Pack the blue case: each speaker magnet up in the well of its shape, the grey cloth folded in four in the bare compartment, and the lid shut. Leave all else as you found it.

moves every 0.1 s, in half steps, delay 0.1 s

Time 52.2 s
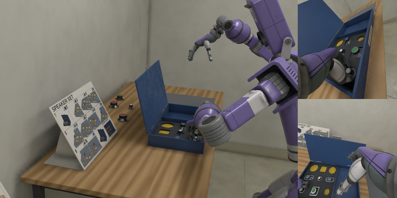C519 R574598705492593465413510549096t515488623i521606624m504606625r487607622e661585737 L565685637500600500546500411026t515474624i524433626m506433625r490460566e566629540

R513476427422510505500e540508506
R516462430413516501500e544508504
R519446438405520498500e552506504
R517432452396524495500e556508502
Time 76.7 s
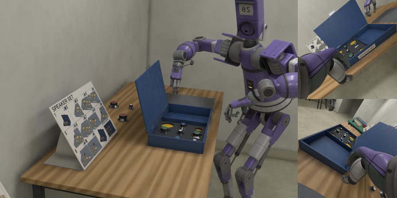C519 R551662767499600499476498403037t515521624i523573625m506572625r490540566e595604851 L611659640492600503594509466026t515474624i524433626m506433625r490460566e709597626

R421504571502508498500e500506500
R403506553502512498500
R394506537502514500500
R390510520500514500500
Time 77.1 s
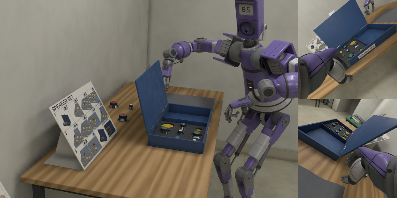C519 R534663781500600499471499404037t515521624i523573625m506572625r490540566e597605851 L611659640492600503594509466026t515474624i524433626m506433625r490460566e709597626

R392514506500514500500
R396520493502522500500
R400524479502530502500
R408528464502532502500
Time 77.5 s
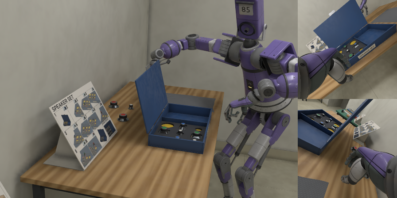C519 R511666782501600499458500409037t515521624i523573625m506572625r490540566e581599843 L611659640492600503594509466026t515474624i524433626m506433625r490460566e709597626

R416530455502532502500
R418532452502530500500
R420534450500530500500
R432528454500526502500
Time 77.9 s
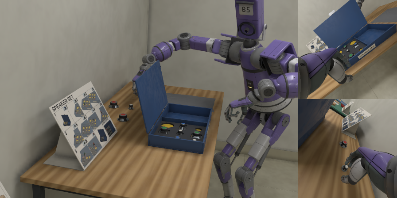C519 R493672773501600500439501421037t515521624i523573625m506572625r490540566e566596830 L611659640492600503594509466026t515474624i524433626m506433625r490460566e709597626

R447522464500522502500
R465514477500514502500
R482510487500508502500
R493504495
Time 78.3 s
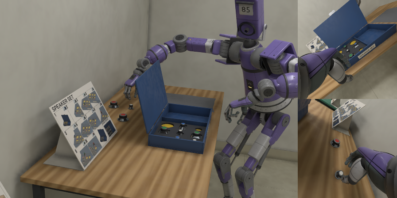C519 R483676766500600500429500429037t515521624i523573625m506572625r490540566e558598817 L611659640492600503594509466026t515474624i524433626m506433625r490460566e709597626

R496502497
hold
hold
hold
R500526500
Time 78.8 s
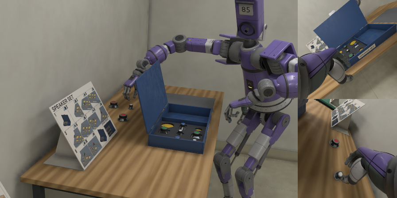C519 R482677765500600500428500430037t515521624i523573625m506572625r490540566e557598816 L611659640492600503594509466026t515474624i524433626m506433625r490460566e709597626

R500550500
R502558500
R500546500t500502500i500498500m500497500
R500530500t500508500i500493500m500492500
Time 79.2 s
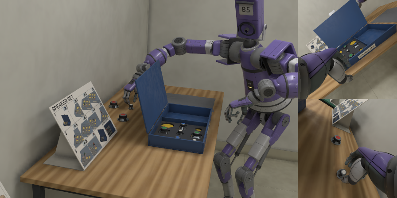C519 R482683766500600500428500430037t515521624i523573625m506572625r490540566e556603814 L611659640492600503594509466026t515474624i524433626m506433625r490460566e709597626

R500514500t500511500i500489500m500488500
R500506502t500510500i500489500m500490500
R500502500t500508500i500496500m500495500
Rt500499500i500501500m500499499
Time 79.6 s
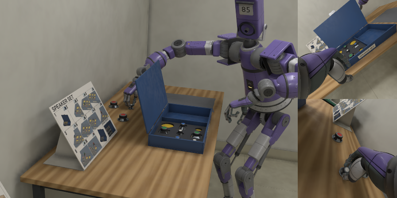C519 R482689766500600500428500430019t515529624i524563625m506562626r490540566e556606813 L611659640492600503594509466026t515474624i524433626m506433625r490460566e709597626

Rt500507498i499497499m500496498r500500499
Rt501514495i499493498m500492496r500500497
Rt502519494i499491497m500490496
Rr500500497
Rt501518494i499490497m499489496r500500497
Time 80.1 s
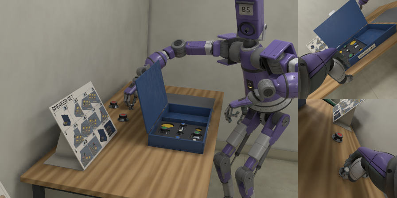C519 R482689766500600500428500430016t515531624i524563625m506562625r490540563e556606813 L611659640492600503594509466026t515474624i524433626m506433625r490460566e709597626

R500496500
R500472500r500501497
R500444502
R507418505t502519494r500501497e508448525
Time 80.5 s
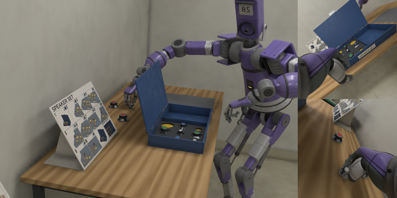C519 R482687765500600500428500430016t515530624i524562625m506561625r490540560e556605814 L611659640492600503594509466026t515474624i524433626m506433625r490460566e709597626

R521410509502500498500e521448539
R545420521502498498500e539470564
R570440534503496496500t501519494r500501498e557486581
R586458545503494496500e567496584
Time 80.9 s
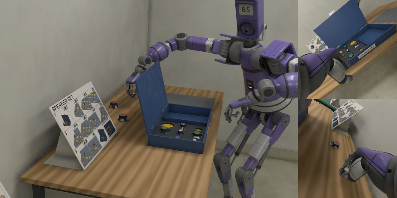C519 R487670768500600501429501430016t516531624i525562625m506561625r490541557e561595823 L611659640492600503594509466026t515474624i524433626m506433625r490460566e709597626

R595476544503494496500
R605488542503494496500
R608494536503492494500
R607502528511480492500
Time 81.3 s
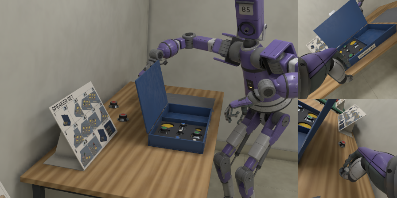C519 R507663777501600503431503427015t516531624i525562625m506561625r490542556e577597840 L611659640492600503594509466026t515474624i524433626m506433625r490460566e709597626

R607508518520470487500
R610516508525464483500
R609520500527464484500
R609522488529460484500
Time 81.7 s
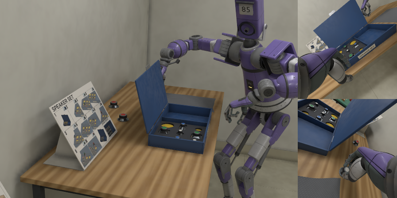C519 R527664781506599513443514419015t516531624i525562625m506561625r490542556e588601848 L611659640492600503594509466026t515474624i524433626m506433625r490460566e709597626

R603520471527462484500
R593516445516474488500
R578510424503490494500
R558502407494502501500
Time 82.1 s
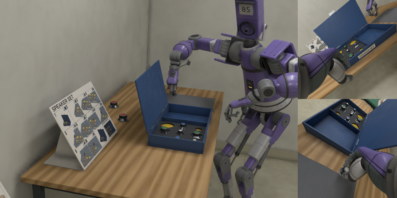C519 R552668776510594534470535411015t516531624i525562625m506561625r490542556e585600846 L611659640492600503594509466026t515474624i524433626m506433625r490460566e709597626

R539494399489508504500e433480450
R527492395487510504500e425472434
R524492392487512504500
R523492394487512504500
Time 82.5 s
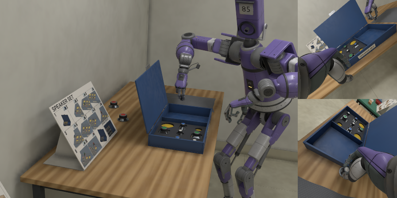C519 R561668754508596528466529411015t516531624i525562625m506561625r490542556e571596835 L611659640492600503594509466026t515474624i524433626m506433625r490460566e709597626

R523492394487510504500
R523492394487510504500
R522492390487510504500e447492389
R522492392487510504500e458494389
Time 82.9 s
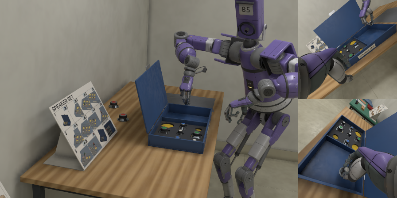C519 R565666734507598521459522411015t516531624i525562625m506561625r490542556e557593815 L611659640492600503594509466026t515474624i524433626m506433625r490460566e709597626

R522492392487510506500e466498388
R523492394487510506500
R523490394487510504500
R524494392487512504500
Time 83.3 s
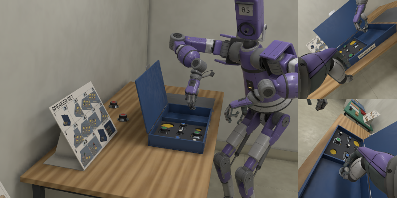C519 R570665711504599512452512413015t516531624i525562625m506561625r490542556e549592790 L611659640492600503594509466026t515474624i524433626m506433625r490460566e709598626

R521504396487510506500e503518393
R519530412489508504500e509530408
R514558431491506505500e513548425
R509570463
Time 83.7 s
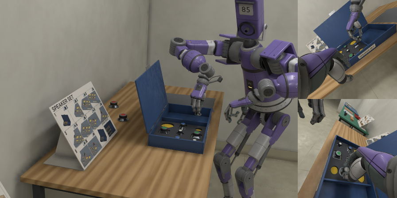C519 R575666686501600502445503417015t516531624i525562625m506561625r490542556e549597767 L611659640492600503594509466026t515474624i524433626m506433625r490460566e709597626

R502564486
R498544498
R500526502
R500512502
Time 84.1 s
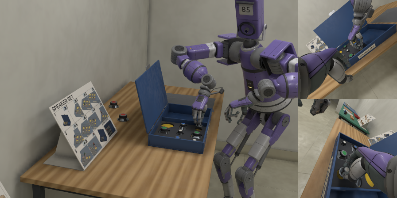C519 R576679680500600500444500417015t516531624i525562625m506561625r490542556e551606761 L611659640492600503594509466026t515474624i524433626m506433625r490460566e709597626

hold
hold
hold
R500502500500498500500
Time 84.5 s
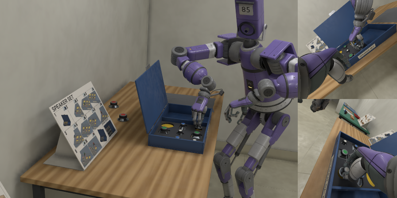C519 R576680680500600500444500417015t516531624i525562625m506561625r490542556e551608761 L611659640492600503594509466026t515474624i524433626m506433625r490460566e709597626

R500506500500494500500
R498510502500492500500
R498512502500492500500
R500512502
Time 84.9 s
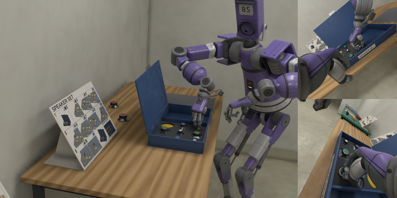C519 R576681680500600500447500415015t516531624i525562625m506561625r490542556e551608762 L611659640492600503594509466026t515474624i524433626m506433625r490460566e709597626

R500512500500498500500
R500510500
R500510500
R500508500e501498496
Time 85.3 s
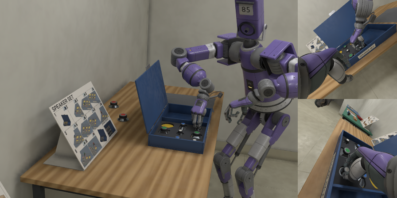C519 R576684681500600500449500414015t516531624i525562625m506561625r490542556e551610763 L611659640492600503594509466026t515474624i524433626m506433625r490460566e709597626

Rt500519493i497491497r500501500
Rt500510497i499495499m500495498
Rt501500500i501500500m500500501r500499500
Rt500499500i501501500m500501500r500499500
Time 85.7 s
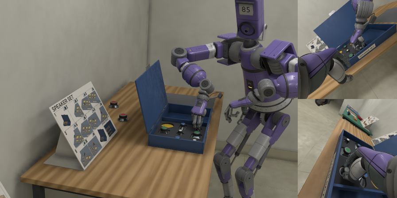C519 R576685681500600500449500414016t515530624i524562625m505561625r490543556e551609762 L611659640492600503594509466026t515474624i524433626m506433625r490460566e709597626

Rt500499500i500502500m500502500
Rt500499500i500502500m500502500
Rt500498500i500503500m500503500
Rt500497500i500503500m500503500
Rt500498500m500503500r500500501
Ri499501500m500503500r500499505
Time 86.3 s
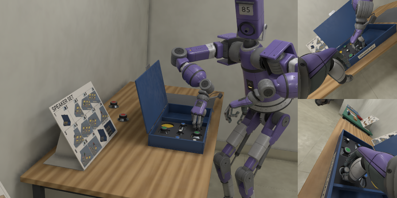C519 R576685681500600500449500414024t516527624i525566625m505565626r490542556e551609762 L611659640492600503594509466026t515474624i524433626m506433625r490460566e709597626

Ri499501500r500499506
Rt499500500m501501499r500500506
Rr500499505
Rr500499504
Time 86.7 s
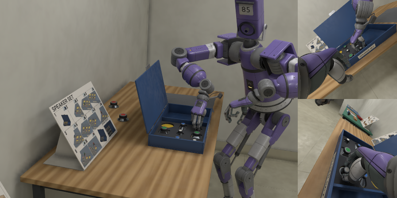C519 R576685681500600500449500414027t516526624i524567625m506568626r490541561e551609762 L611659640492600503594509466026t515474624i524433626m506433625r490460566e709597626

hold
hold
R500476500r500500501 L480486513t500506500i500494499m500494500
R500448500 L457472528500500502500t500510500i500491499m500490500
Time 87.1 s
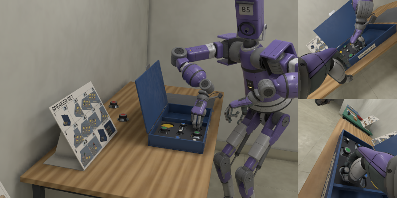C519 R576685681500600500449500414027t515526624i524567625m506568625r490540565e551609762 L611659640492600503594509466026t515474624i524433626m506433625r490460566e709597626

R498422502 L438460539500498502500i500492500
R493414509t500497500i500503500m500503500e491436519 L427454546502498502500m500496500
R476420525t500491500i500509500m500509500 L424450550502498502500
R459434543t500486500i500514500m500514500 L424450550500498502500e408528481
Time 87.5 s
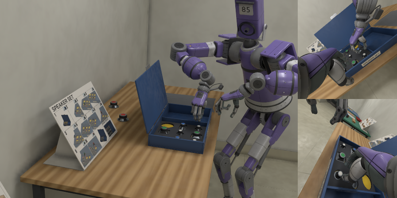C519 R575671681500600500448500414028t515525624i524568625m506568625r490540566e550600764 L599651648491599504594510467044t515483624i524424625m506423625r490460566e698604622

R445464561t500487500i500513500m500513500 L424452548499498504500
R433486573 L422450549501498504500
R430500577e506492600 L424452548502498502500
R430500577e512488601 L424450550499498504500
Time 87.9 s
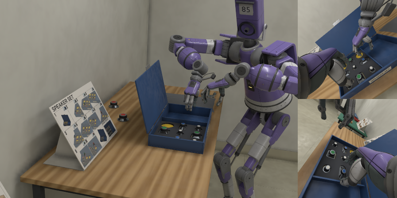C519 R564662693500600500449500414057t515511624i524583625m507583625r490540566e548593782 L583641658489599504594512468045t515483624i524423625m506423625r490460566e678609619

R436502582e520492602 L424450550499498504500
R443502587 L424450550502498502500
R452500592 L424448548501498504500
R464504598500502500500 L424454550
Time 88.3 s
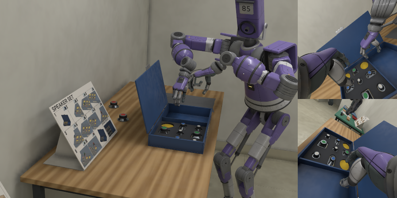C519 R552661708500600500449500414059t515510624i524584625m507584625r490540566e552591804 L569631667487599504594514469045t515483624i524423625m506423625r490460566e656608621

R475500599498506502500 L424450550499498504500
R485502601498510502500 L424450550499496504500
R499502603498512502500 L424452548
R509502604497512504500 L424450548501498504500
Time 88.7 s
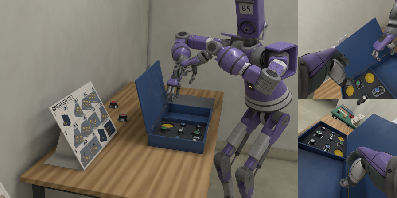C519 R545662732499600498445498416059t515510624i524584625m507584625r490540566e564594826 L550619679485599505594516471045t515483624i524423625m506423625r490460566e636604628

R518502602495512503500e602530594 L424450550501498504500e428462550
R522502600496512501500e615536585 L424452548501498504500e433458555
R524500600498512502500e627536575 L422454547499498504500
R524500597497512504500e633534560 L418458547499498504500
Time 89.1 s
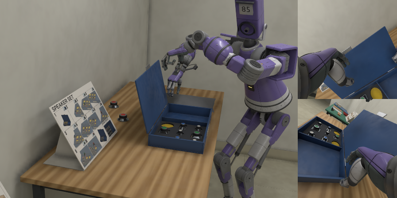C519 R548662754497600495438494422059t515510624i524584625m507584625r490540566e585600846 L533609690484598505595517473045t515483624i524423625m506423625r490460566e620596640

R520502582498510502500 L413474542501498504500
R513502561498506500500 L410490537501496504500
R506500529500504500500 L419502527
R501500510 L435510517499498504500
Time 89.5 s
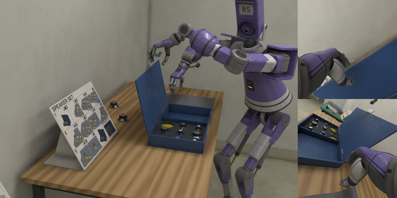C519 R552662771494600494433491426059t515509624i524584625m507584625r490540566e609605855 L515603699482598506595519474045t515483624i524423625m506423625r490460566e607589657

L458510508
L475506504e495492520
Le501490504
L496502499t500497500i500503500m500502500
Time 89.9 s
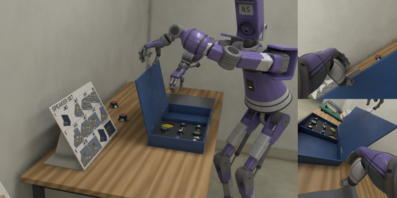C519 R552662772494600494432492427059t515509624i524584625m507584625r490540566e611605856 L505604702480598505595520475045t515483624i524423625m506423625r490460566e602587667

L500512498t500491500i500509500m500508500
L504524499t500488500i500512500m500512500
L508532497t500492500i500505500m500508500
L508532497t500495499i499503499m500502499e511518477
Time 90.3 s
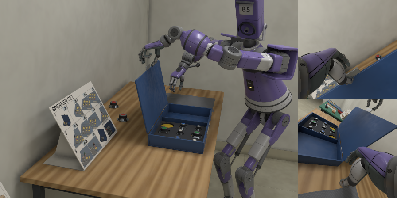C519 R552662772494600494432492427059t515509624i524584625m507584625r490540566e611605856 L505607702480598505595521475030t515476624i524431626m506430625r490460566e603588666

L508528497t500501500i500503500m500501500e511514479
L510520497t500501500i500501500m500500501e509508481
L517508496502500500500t501494499i500503500m500504500r500500499e511510477
L525496494t500499500i500501500m500502500r500500501e514504472
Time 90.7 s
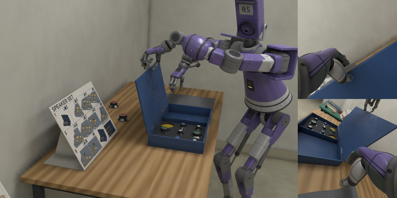C519 R552662772494600494432492427059t515509624i524584625m507584625r490540566e611605856 L507613702480598505595521475023t515473624i524435625m506434625r490460566e604591661

L538490489500500502500t500499500
L548490487500500502500t500494499i499504499m500504499r500500499
L565488483502500502500t501486496i499508498m500507497r500500497
L578490479502500502500t501484495i499509497m500508496
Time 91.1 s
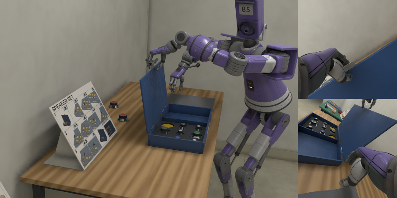C519 R552662772494600494432492427059t515509624i524584625m507584625r490540566e611605856 L513612700478597505594522475019t515470624i524436625m506436625r490460566e609592653

L582494478t499506502i501498501m500498501r500500501
L580500479500500502500t499511504i501495502m500495503
L576504481t499513504i501494502m500495503r500500502
L576510481502502502500t500504501i500498500m500498501
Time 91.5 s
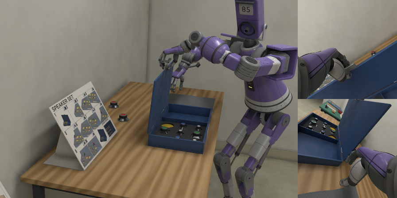C519 R552662772494600494432492427059t515509624i524584625m507584625r490540566e611605856 L531610695476597506594525476013t515466624i524438625m506438625r490460565e619595640

L576516481e560514452
R496500497 L572522480502500500500e559512458
R473502490 L559522484502500500500t500498499
R448502482 L542520490
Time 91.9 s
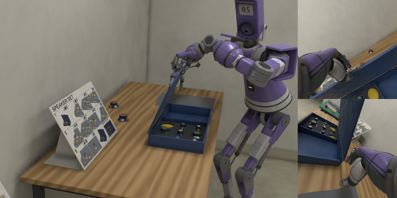C519 R552662772494600494432492427059t515509624i524584625m507584625r490540566e611606856 L545612691474596507593527476020t515471625i524437625m506436626r490460566e632598630

R423506475 L525516494500500500500
R408506468 L515510494t500498500
R404504466
R404504466
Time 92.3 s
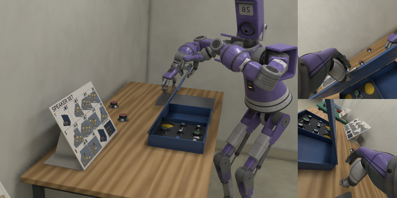C519 R537663767495600494432492427059t515509624i524584625m507584625r490540566e594602851 L554616689473596507593528476019t515471624i524437625m506436626r490460566e638600627

R406504464
R407504460
R410504454e422476436 Lt500497499
R410504449e428476429
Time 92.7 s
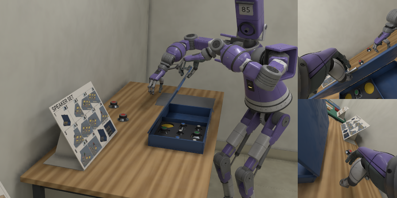C519 R517664759495600494432492427059t515509624i524584625m507584625r490540566e576599840 L554616689473596507593528476019t515471625i524437625m506436626r490460566e638600627

R413500445500500502500
R422504440
R425502432
R430502427 Lt500498500
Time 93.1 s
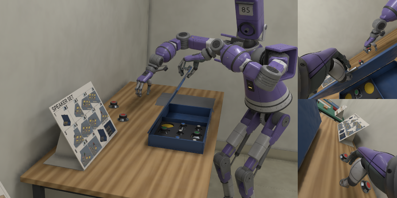C519 R499665747495600494432492427059t515509624i524584625m507584625r490540566e562595823 L554616689473596507593528476018t515469624i524437625m506436626r490460566e638601627

R432504425
R432510425e462512399
R436524428
R441534435
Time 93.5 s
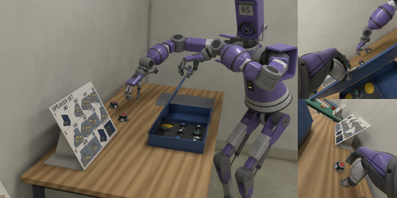C519 R484666732495600494432492427059t515509624i524584625m507584625r490540566e552597803 L554616689473596507593528476018t515469624i524437625m506436626r490460566e638600627

R456544453
R468540467
R483532481
R491520491 Lt501499499
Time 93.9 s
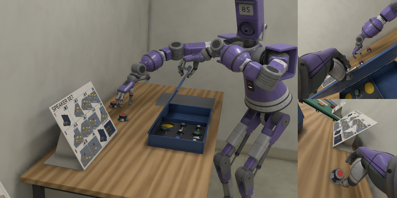C519 R474673720495600494432492427059t515509624i524584625m507584625r490540566e549606784 L554616689473596507593528476018t515469624i524437625m506436626r490460566e638600627

R494510497
hold
Lt500499500
hold
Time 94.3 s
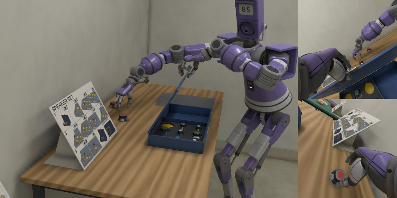C519 R473676719494600494432492427059t515509624i524584625m507584625r490540566e549609781 L554616689473596507593528476018t515470624i524437625m506436626r490460566e638600627

hold
R500524500 Lt500499500
R502548500
R502556500
R500544500t500504500i500497500m500498500
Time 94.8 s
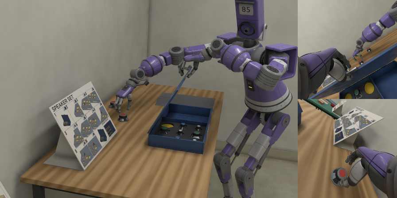C519 R473681719494600494432492427059t515509624i524584625m507584625r490540566e550612779 L554616689473596507593528476018t515470624i524437625m506436626r490460566e638600627

R500530500t500510500i500491500m500492500
R498516500t500513500i500488500m500488500
Rt500507500i500493500m500492500 Lt500498500
Rt501505500m500498500r500500499
